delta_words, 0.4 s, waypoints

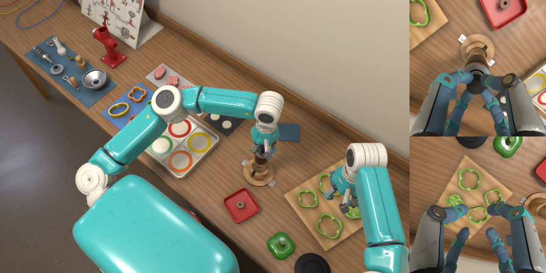R 319 922 350, 0 100 0, -36 0 93, 40, tips 0 -27 124, 27 0 123, 0 26 124, -27 0 124. L 125 970 528, 0 100 -1, -73 -1 -69, 18, tips 0 14 122, 18 0 123, 0 -18 122, -14 0 122. Base. Camera 1166, -5 86 51, 100 6 0

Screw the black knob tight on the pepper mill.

R right 0 open 1t500501500i500500500m500500500r500500500 L right 0 ccw 1 open 5t500504500i503500501m500497501r497500501 B500500500
